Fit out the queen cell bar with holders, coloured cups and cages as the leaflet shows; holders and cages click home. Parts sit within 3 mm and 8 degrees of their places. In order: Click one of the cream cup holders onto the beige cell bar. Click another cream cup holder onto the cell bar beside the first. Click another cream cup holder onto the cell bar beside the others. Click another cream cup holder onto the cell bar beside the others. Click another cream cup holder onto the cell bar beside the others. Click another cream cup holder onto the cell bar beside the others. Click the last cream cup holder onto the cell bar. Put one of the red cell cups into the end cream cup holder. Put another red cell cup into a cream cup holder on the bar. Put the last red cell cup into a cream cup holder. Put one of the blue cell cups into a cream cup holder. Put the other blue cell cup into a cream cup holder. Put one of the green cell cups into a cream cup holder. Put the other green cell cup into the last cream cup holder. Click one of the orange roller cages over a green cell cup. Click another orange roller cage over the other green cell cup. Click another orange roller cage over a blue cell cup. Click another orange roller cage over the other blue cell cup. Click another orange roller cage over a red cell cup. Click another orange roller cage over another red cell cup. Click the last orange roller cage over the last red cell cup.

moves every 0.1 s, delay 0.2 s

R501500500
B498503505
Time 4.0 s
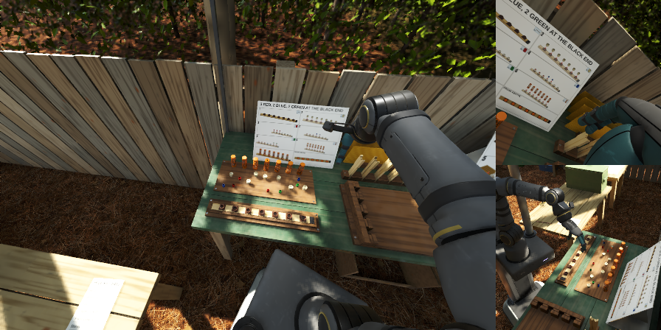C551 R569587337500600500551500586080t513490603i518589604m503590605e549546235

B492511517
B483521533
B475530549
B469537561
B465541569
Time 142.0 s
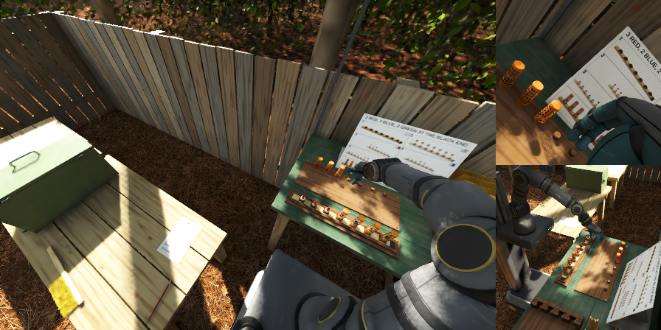C551 R609637352501600502552497585033t512516604i520562605m506562605e573556261

R521523561
R518535552
R514546541
R509552525
R504551512
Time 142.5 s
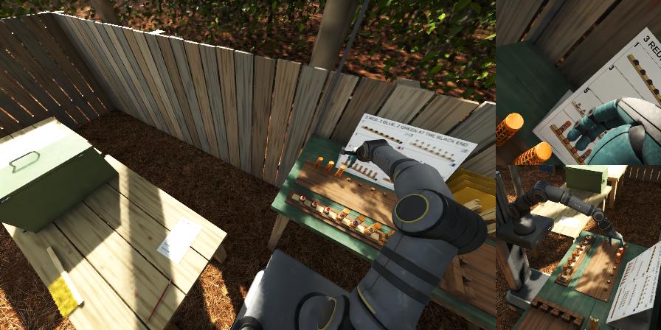C551 R617648376501600502552498585033t512516604i520562605m506562605e582576281

R501543504
R500533501
R500520500
hold
hold
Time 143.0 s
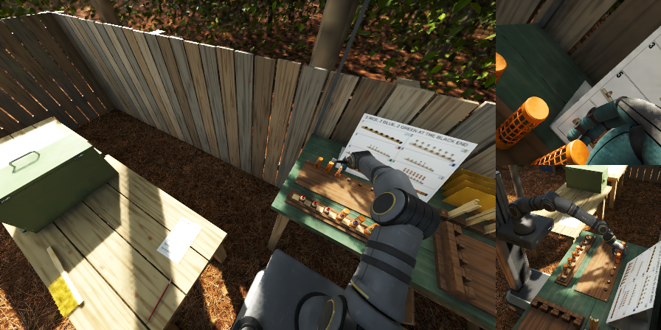C551 R618666379502600503552497585033t512516604i520562605m506562605e582587287

hold
Rt501501500i500498500m500498500
Rt501505500i500495500m500495500
Ri500495500
Ri500495500m500495500
Rt500503500i500495500m500495500
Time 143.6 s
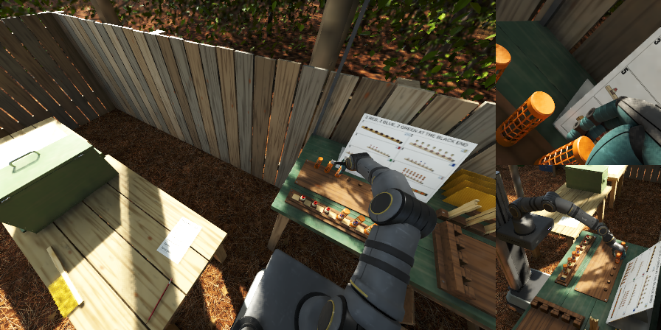C551 R618666379502600503552497585026t513520604i520558605m506558605e582587287

Rt500503500i500495500m500495500
Ri500495500m500495500
Rt500501500i500499500m500499500
Rt500509498i499496498m499496498
Rt501517495i499493497m499493496
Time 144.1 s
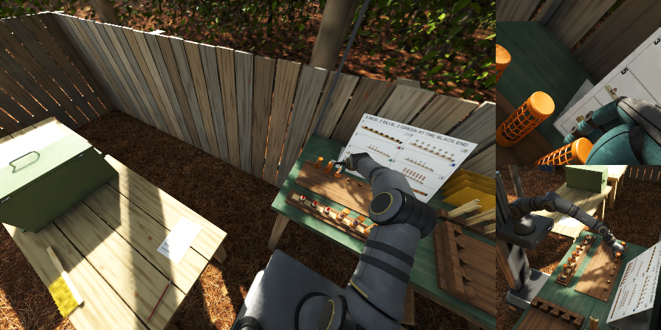C551 R618666379502600503552496585020t513521605i520553606m506554606e582587287

Rt502521494i499491497m499491496
R500492499
R500482498i498490497m500490496
R494472490
R487466478
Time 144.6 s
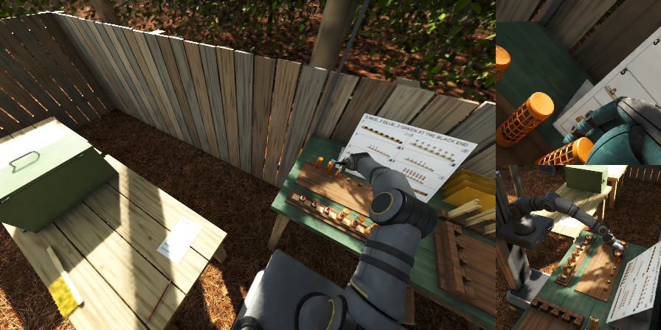C551 R618664379502600503552497585017t513523604i520552605m505553605e582585287

R479469464
R473474454e480448468
R469482447e474451466
R467487445e470456466
R466492444
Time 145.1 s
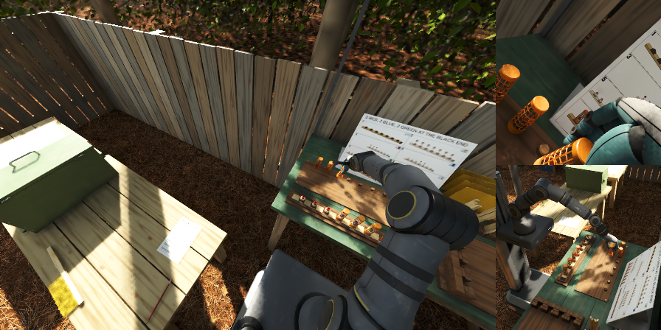C551 R609652365502600504552496585017t513523604i520552605m506553605e575566276

R466495444
R466497444
R467499445
R471502452
R477504462
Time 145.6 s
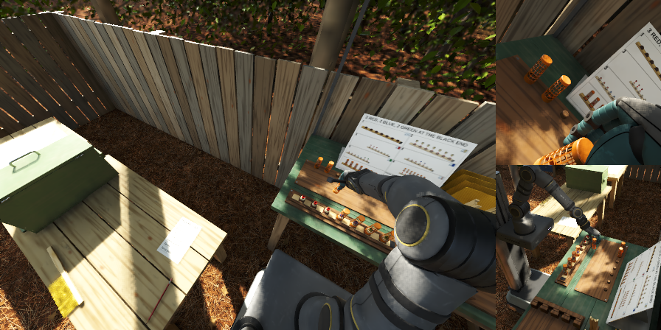C551 R595650341502600504552496585017t513523604i520552605m506553605e558552262

R481506470
R485508477
R489511483
R494510489
hold
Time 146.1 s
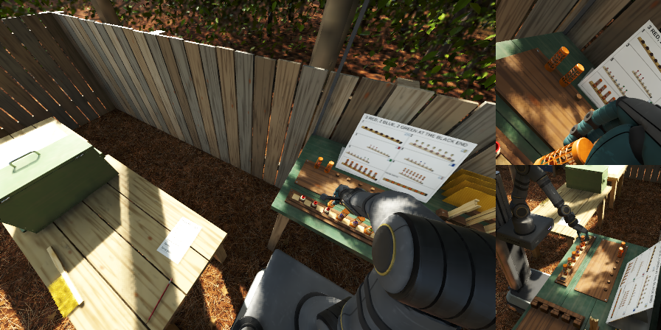C551 R587652328501600504552496585017t513523604i520552605m506553605e545550258

hold
hold
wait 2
R501502501
R501505501
R501507501
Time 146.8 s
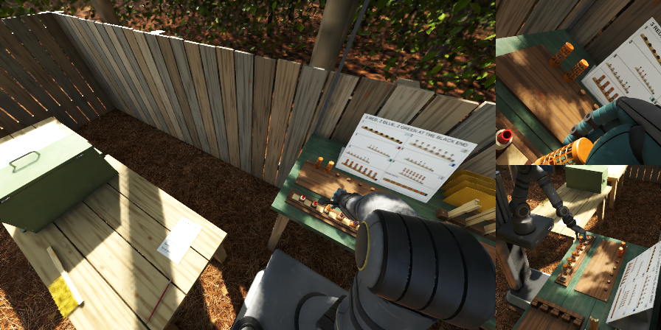C551 R586654327502600503552496585017t513523604i520552605m506553605e543550259

R501507500
R501507500e490506510
R501507500
R500507500
R500507500
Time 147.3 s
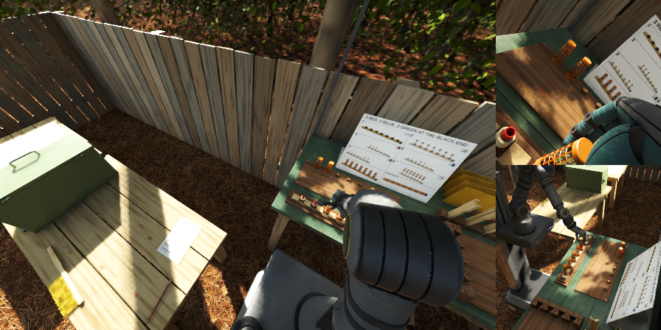C551 R586657327502600503552497585017t513523604i520552605m506553605e540552263

R501507500
R501507500
R501506500
R501506500
R501507500
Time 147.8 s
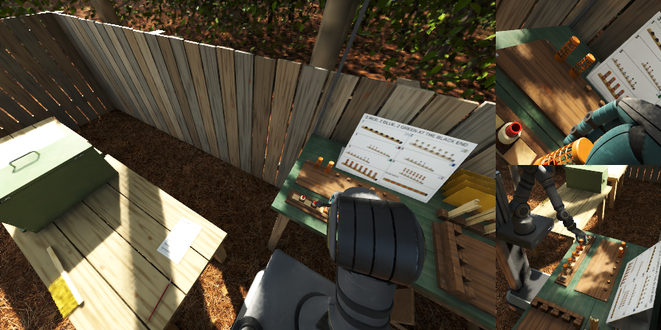C551 R586660327502600503552496585017t513523604i520552605m506553605e537555267

R501507500
R500507500
R500507499
R501509499
R501509499
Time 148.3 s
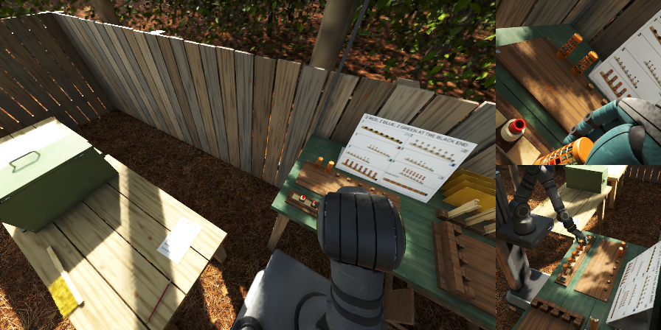C551 R586662327502600504552496585017t513523604i520552605m506553605e535557270

hold
hold
R500505499t501516495i499492497m499492497
R500503499t500507498i499497499m500496499
R500501499t500499500i500501500m501500500
R501498499m500501500
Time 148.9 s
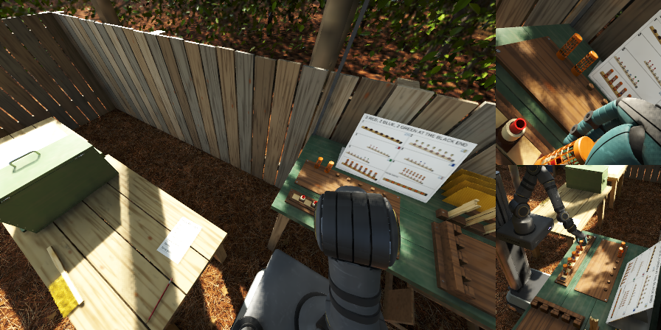C551 R586662327502600504552496585018t513523604i520553605m506553605e535557270

R501489499t500498500i500501500m500501500
R501479500t500498500i500502500m500502500
R501469502t500496500i500505500m500505500
R501464503t500495500i500507500m500507500
R503462506t500497500i500506500
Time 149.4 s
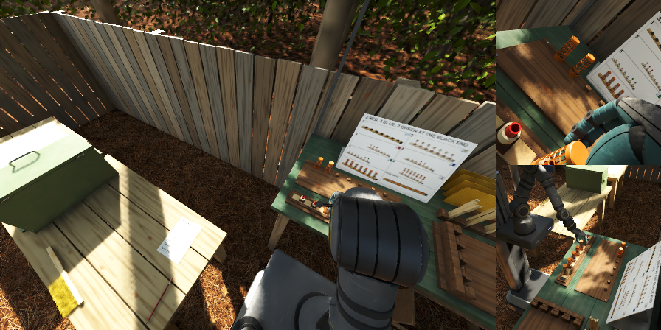C551 R586655327502600503552497585026t513519604i520557605m506558605e540552263

R507464515
R511468526
R513474537
R515481548
R518487557
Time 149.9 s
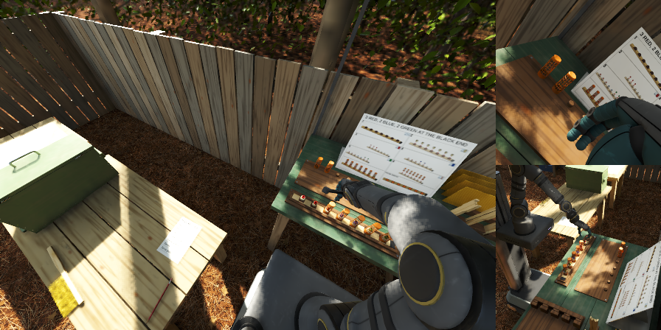C551 R590641337502600503552496585033t513516604i520562605m506562605e553548253

R521493562
R522498564
R523504564
R523509564
R522517562
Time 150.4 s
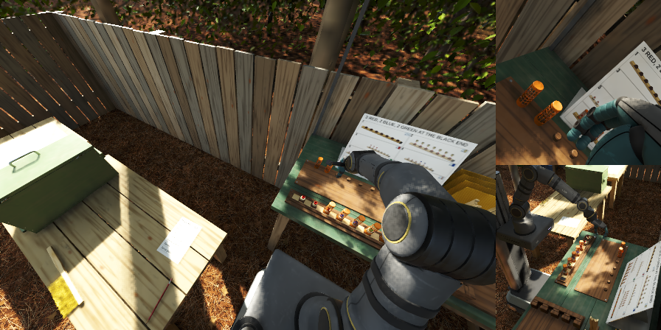C551 R598639363501600502552498585033t513516604i520562605m506562605e560557271

R521525558
R517537549
R513546538
R508550522
R504547510
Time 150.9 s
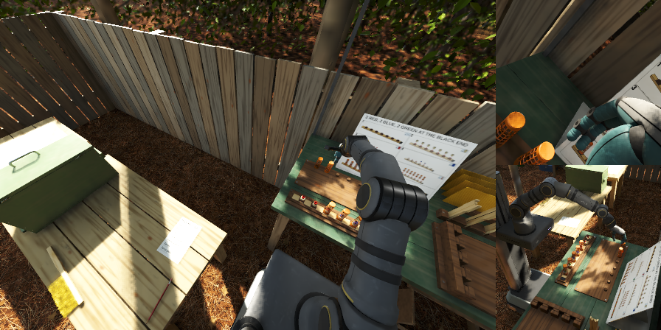C551 R605650384501600502552498585033t513516604i520562605m506562605e568578289

R501538502
R500528500
R500516500
hold
hold
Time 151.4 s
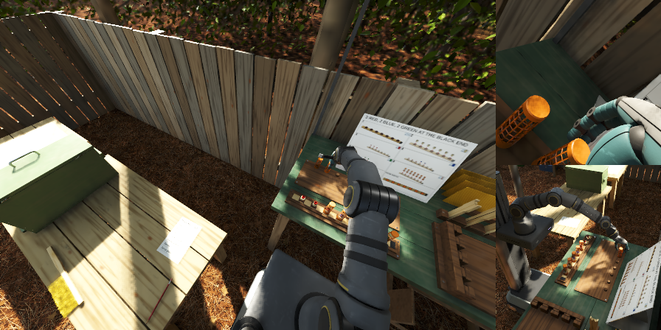C551 R606666386502600503552497585033t513516604i520562605m506562605e569588294

hold
Rt500504500i500497500m500497500
Rt500505500i500495500m500495500
Rt500505500
Rt500504500i500495500m500495500
Rt500504500i500495500m500495500
Ri500495500m500495500
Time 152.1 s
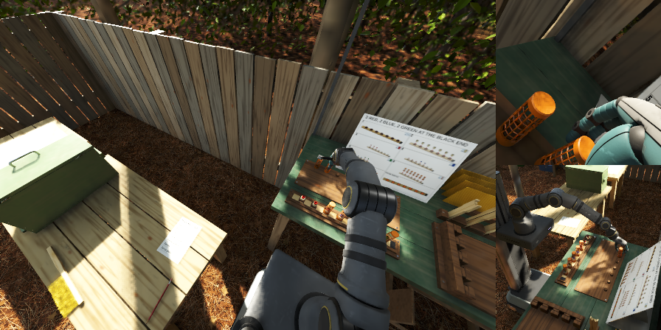C551 R606666387502600503552496585022t513522604i520557605m506557605e569588294

Rt500499500i500495500m499500500
Rt500505499i499498499m499498499
R501500499t501513496i499496498m499494497
Rt502519494i498494497m500492496
R501497499t501514496i499494498m500494498
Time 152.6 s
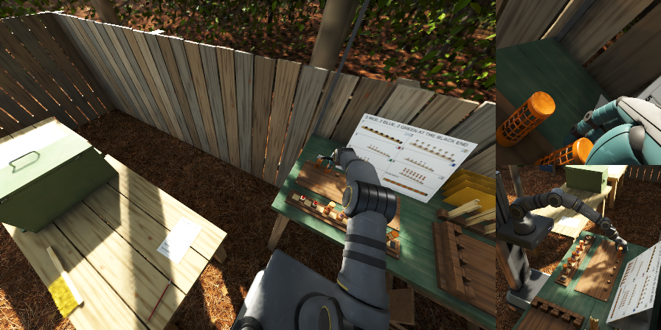C551 R606666386502600503552497585018t513523604i520553605m505554605e569588294

R500489499m500493498
R498479497
R492470487
R484466474
R477470460
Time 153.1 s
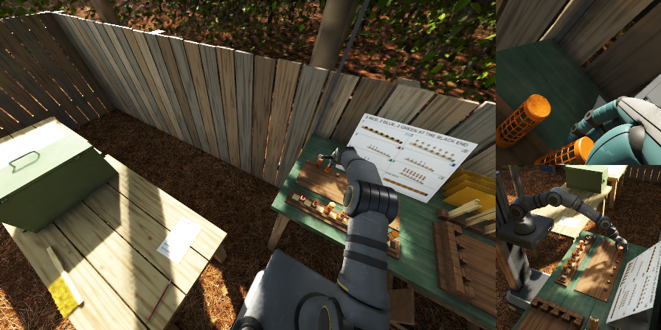C551 R605661385502600503552496585017t513524604i520553605m505554605e568583292

R472476451t502516496i499492498m500492497
R469484446t502518494m500491496
R467489444t502519494i498491497m500490496
R467493444m499490496
R466495444
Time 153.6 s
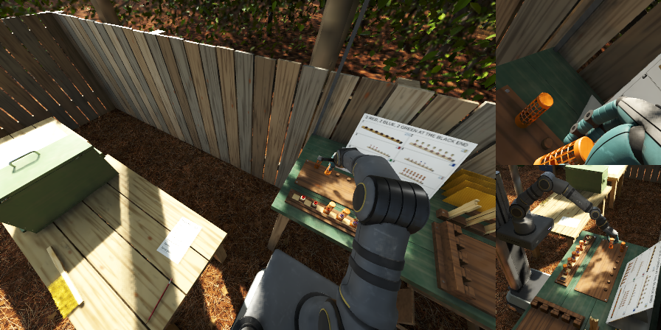C551 R595652368502600504552496585017t513524604i521553605m506554605e557562279

R467498444
R468500446
R471503450
R475505458
R482509469
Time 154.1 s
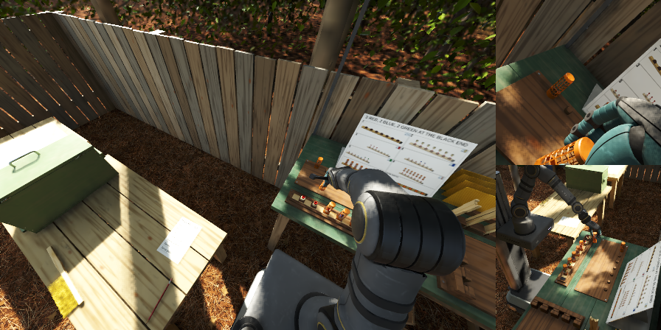C551 R581650345502600504552496585017t513524604i520553605m505554605e543552264

R489511481
R495509490
hold
hold
hold
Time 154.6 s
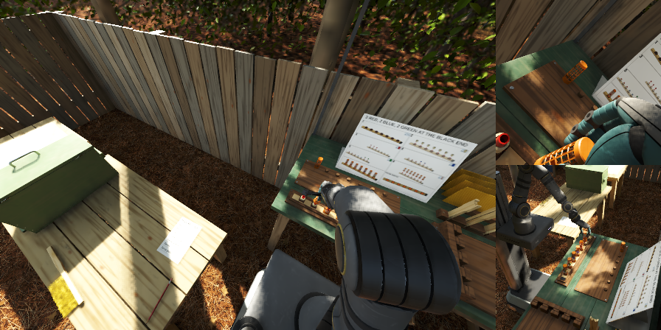C551 R574654334502600503552496585017t513524604i520553605m505554605e537552261

R501500500
R501502500
R501505500
R501507500
R501507500
R501507500
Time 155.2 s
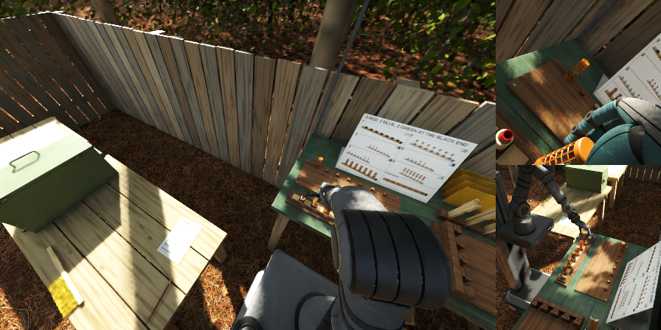C551 R574655334502600503552496585017t513524604i520553605m505554605e536552262

R501507500
R501507500
R501507500
R501507500
R501507500
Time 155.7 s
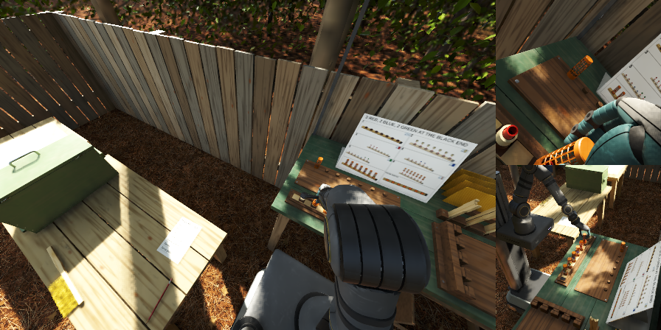C551 R574659334502600503552496585017t513524604i520553605m505554605e535554265

R501506500
R501507500
R501507500t501519493
R501507500
R501506500
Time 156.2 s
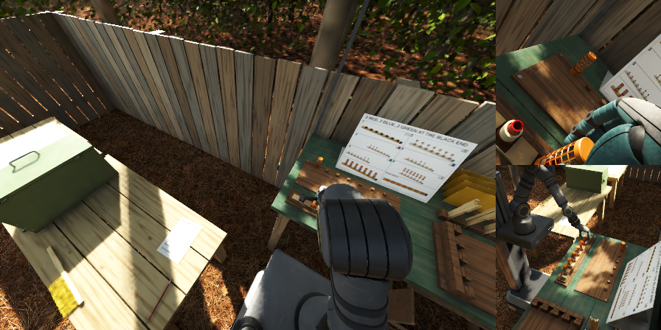C551 R574661334502600503552496585017t513524604i520553605m505554605e534555267

R501507499
R501509499
R501509499
hold
hold
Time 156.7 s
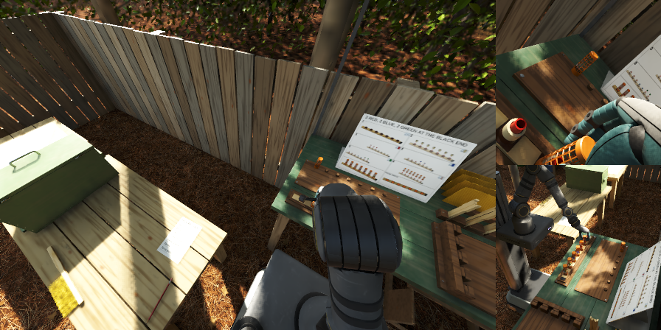C551 R574663335502600504552496585016t513524604i520553605m505554605e534556269

R501505499t502517495i499492498m500492497
R501503499t501508498i500496499m500496499
R501501499t500499500i500501500m500500501
R501498499t500499500m500501500
R501489499t500498500i499502500m500501500
R501477500t500498500i500502500m500502499
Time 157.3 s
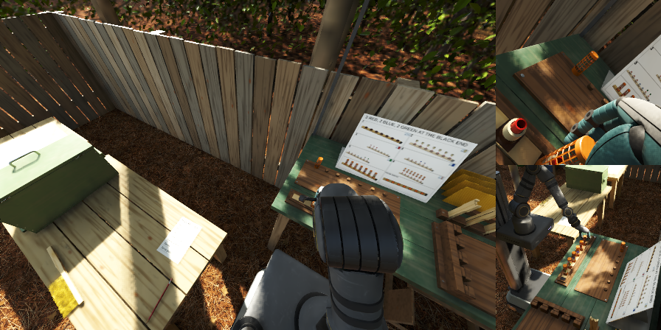C551 R574662334502600503552496585019t513523604i520555605m505555605e534556268

R502460502t500497500i500504500m500504500
R504449507t500495500i500505500m500505500
R508449522i500505500
R514456538m501503500
R519468553
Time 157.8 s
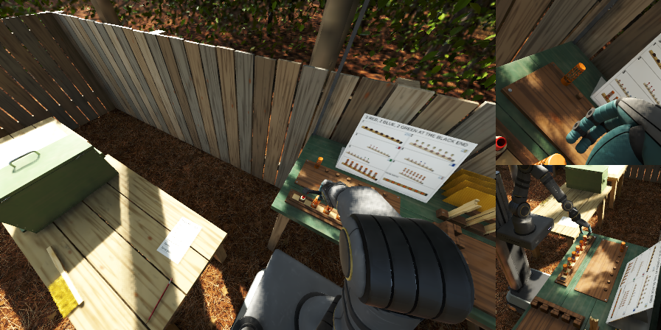C551 R575647337502600503552496585029t513518604i520560605m505560605e540550257

R522479561
R522490564
R522497565
R522504565
R522509565
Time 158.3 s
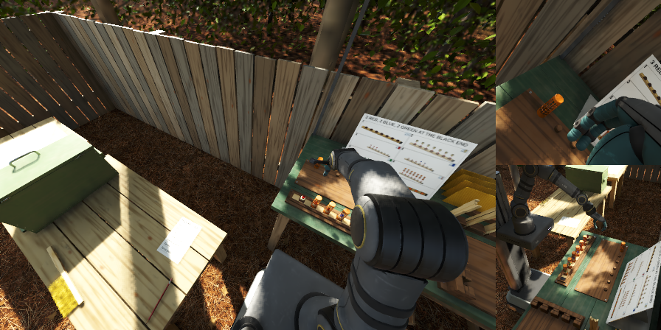C551 R583637362502600502552497585032t513517604i520562605m506562605e547556271

R522517563
R521525560
R518538550
R514548538
R508553523
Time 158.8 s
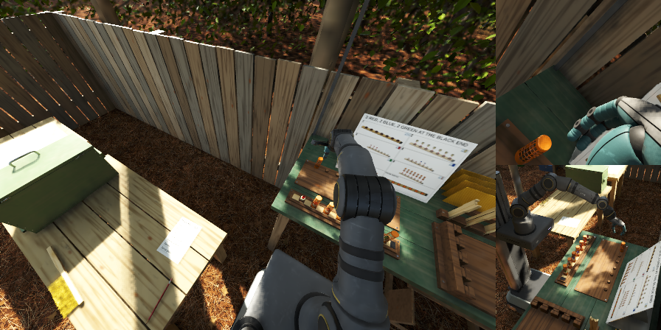C551 R592645388501600502552498585032t513517604i520562605m506562605e556577292

R504550511
R501541503
R500531500
R500518499
hold
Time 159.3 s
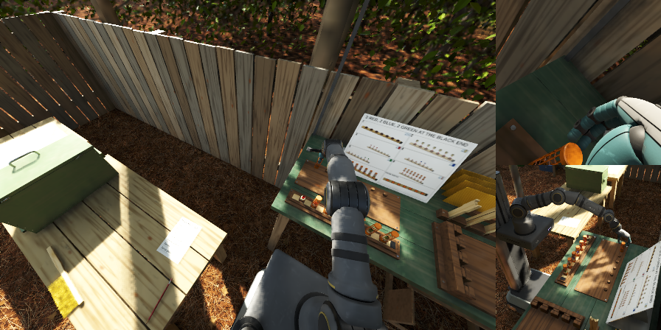C551 R594664394502600503552497585032t513517604i520562605m506562605e559592298

hold
hold
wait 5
Rt500504500i500496500m500495500
hold
Ri500496500
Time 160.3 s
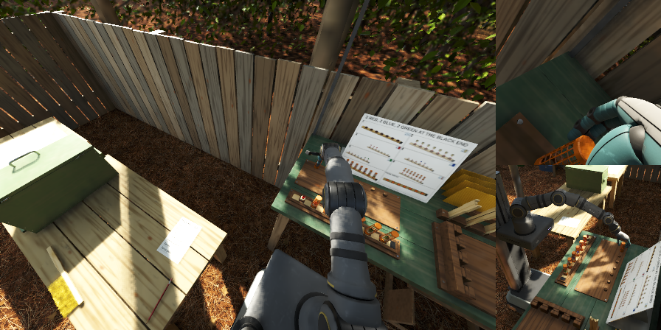C551 R594666394502600503552496585031t513517604i520561605m506561605e558593299

Rt500503500i500496500m500495500
Ri500496500
Rt500502500i500496500m500495500
Rt500498500i500496500m499500500
Ri500496500m500501500
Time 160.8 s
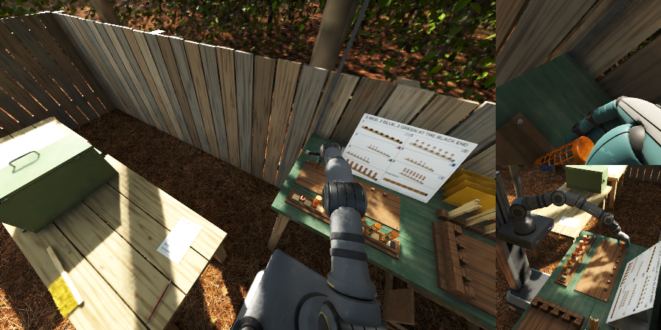C551 R594666394502600503552496585021t513521604i520554605m506554605e558593299

R501499499t500503500i500499500m500498499
Rt501512498i499497499m500494498
Ri499496498
Rt501509498
R500494500t501510498i499495498m500494498
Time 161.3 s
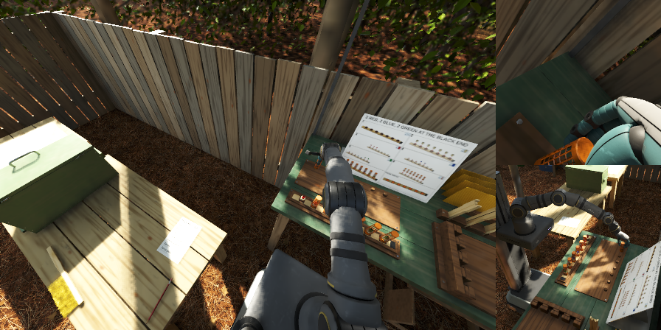C551 R594666394502600503552496585018t513522604i520553605m505553605e558593299

R500485500t501512497i499494498
R496474493
R490468481t501513497i499493499m500493498
R481467467
R474472456t501515496i499492498m499492497
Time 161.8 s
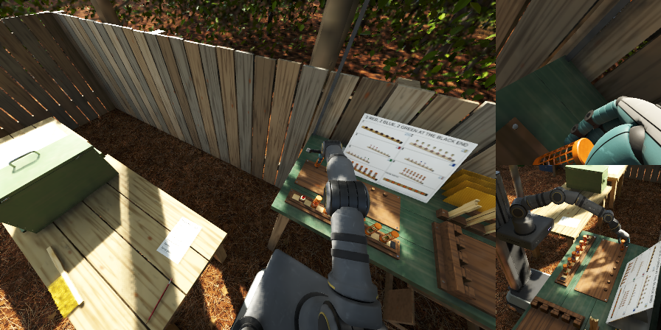C551 R593660392502600503552496585018t513522604i520553605m506553605e557586296

R469480449t501517495i499491497m499491496
R468486445t501519494m499490496
R467491444
R467493444
R467496444
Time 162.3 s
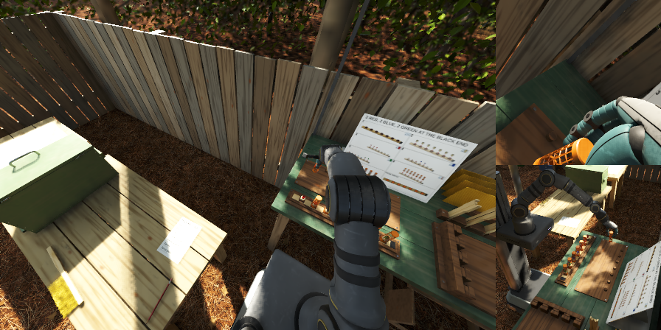C551 R579650369502600504552495585017t513522604i520552605m505552605e545565282

R467499444
R469501447
R472503453
R478506463
R485511474
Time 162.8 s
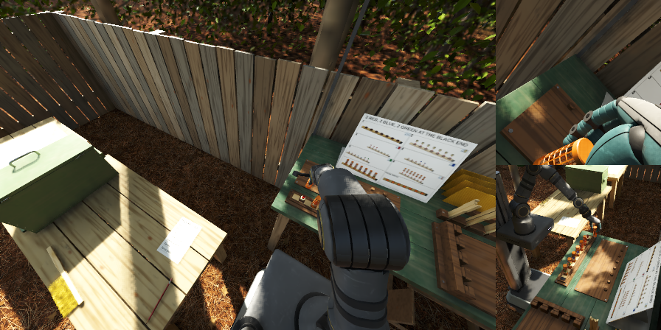C551 R566650347502600504552496586017t513522604i520552605m505552605e533555266

R492511485
R497508493t501513496i499494498m500493497
hold
hold
hold
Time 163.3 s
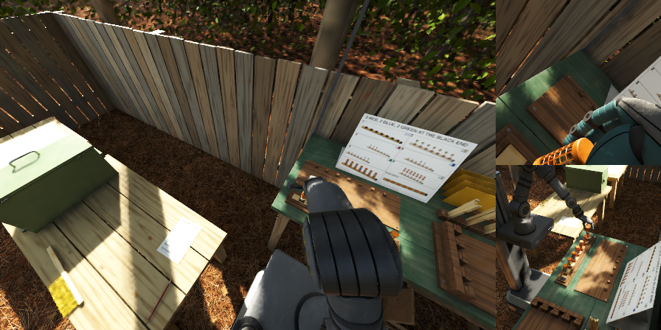C551 R562654341502600503552496585017t513522604i521552605m505552605e529555263

hold
R502502500
R502504500
R502506500
R502507500
R502507500
R501507500
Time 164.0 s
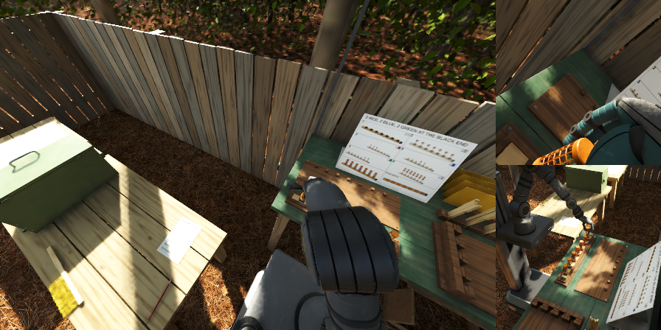C551 R563655341502600503552496585017t513522604i521552605m505552605e528555264

R500506500
R501506500
R501507500
R501507500
R501507500
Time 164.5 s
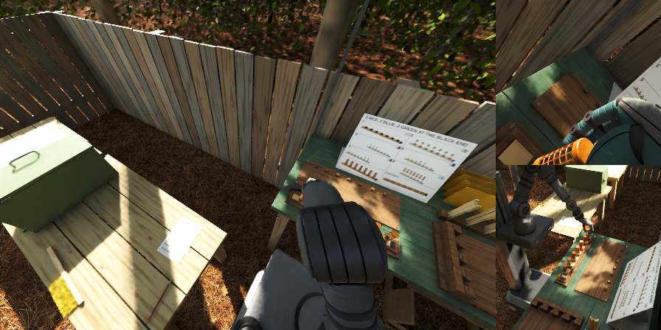C551 R563659341502600503552496585017t513522604i521552605m505552605e528557266

R501506500
R501507500
R501507500
R501507500
R501507500t501515496i498494498
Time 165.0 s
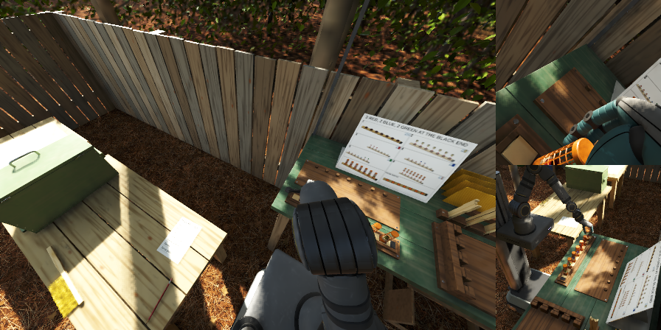C551 R563661342502600503552496585017t513522604i521552605m505552605e527558268

R501508499t502517495i498493497m500492496
R501509499t502519494i498492497m499491496
hold
Rm499490496
Rt502519494
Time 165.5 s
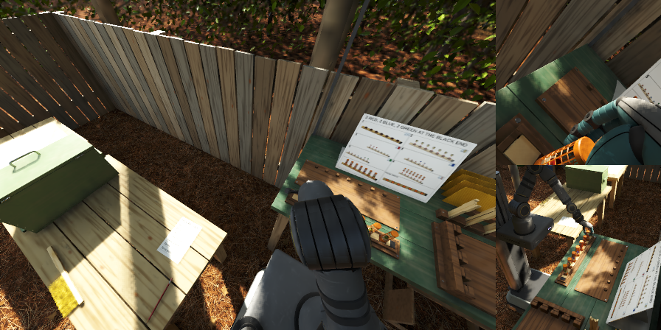C551 R563663342502600504552496585017t513523604i520552605m505552604e527559270

hold
Rt502518495m500491497
R501505499t501509498i499496499m500496499
R501503499t500499500i500501500m500499500
R501501499m500501500
R501499499t500498500i500501500m500502500
R501492499t500498500i500502500m500502500
R501482499t500497500i500503500m500503500
R501468499t500492500i500512500m500510500
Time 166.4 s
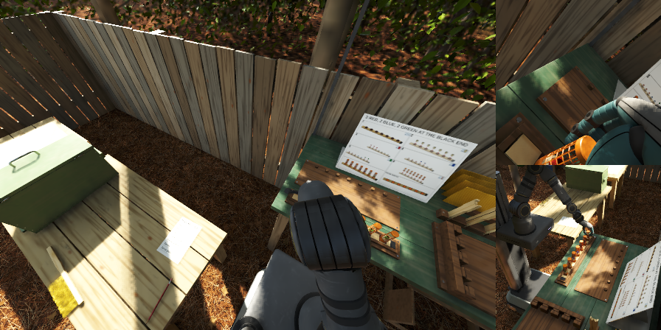C551 R563662342502600503552496585021t512521604i520554605m505555605e527559269

R502455499t500487500i500516500m500515500
R503449499t500484500i500517500m501518500
R506449497t500489500i500511500
R508456496
R510465495
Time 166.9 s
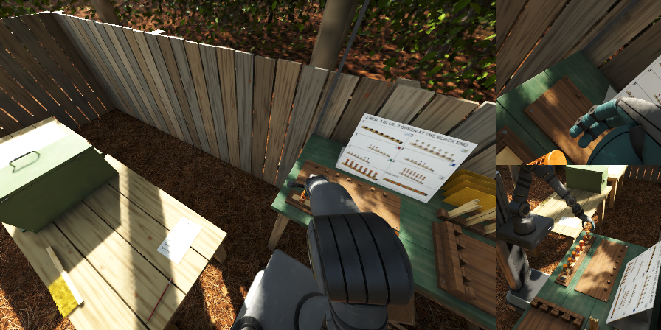C551 R563647341502600503552496585053t512506604i520572605m505572605e532551256

R509477495
hold
hold
hold
hold
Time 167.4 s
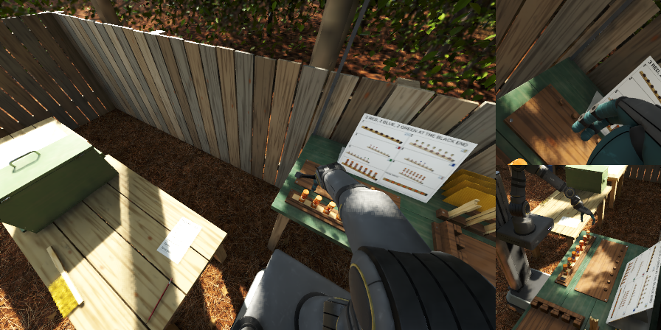C551 R566635340502600503552496585060t512503604i520575605m505576605e537548249

hold
hold
hold
hold
hold
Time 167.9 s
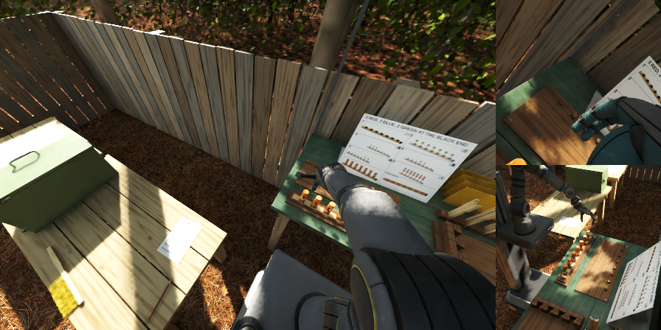C551 R566635340502600503552496585060t512503604i520575605m505576605e537548249

hold
hold
hold
hold
hold
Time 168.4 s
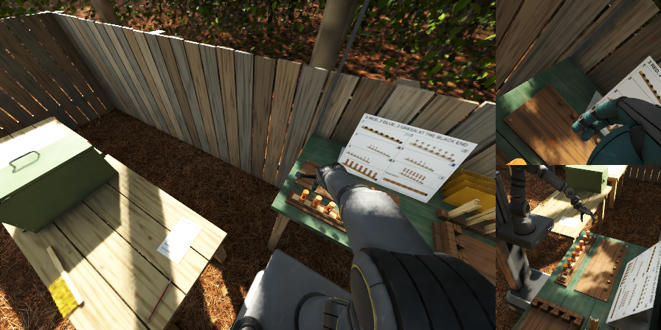C551 R566635340502600503552496585060t512503604i520575605m505576605e537548249

done
